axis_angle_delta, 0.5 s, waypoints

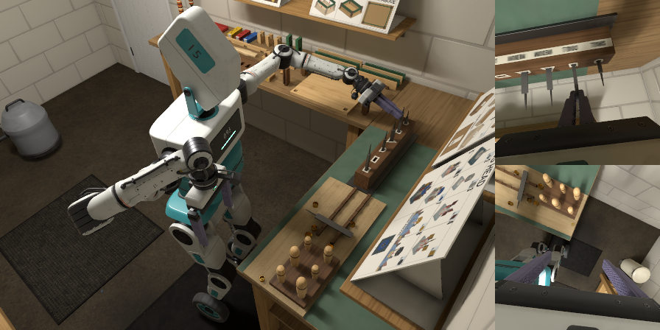R 290 -325 346, 0 0 -100, 1 -100 0, 128. L 635 536 168, 89 -23 -41, 25 97 0, 8. Base. Camera 724 -804 1182, -38 60 -71, 89 45 -10

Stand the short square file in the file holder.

right position: 0.0 0.0 0.0
left position: 0.0 0.0 -1.9; rotation: 0.31 -0.55 0.78 0.1; gripper: 0.0
base: 0.0 0.0 0.0
